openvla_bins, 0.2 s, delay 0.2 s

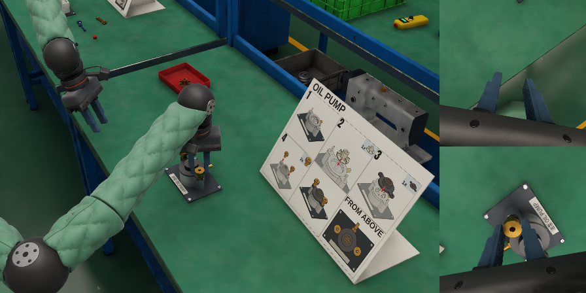R -53 57 1339, 1 78 63, -99 7 -7, 25. L -327 -62 1396, 33 79 51, -31 61 -73, 32. Camera 966, -1 -78 -63

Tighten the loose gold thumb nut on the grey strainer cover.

128 128 128 128 128 128 81 128 128 128 128 128 128 73
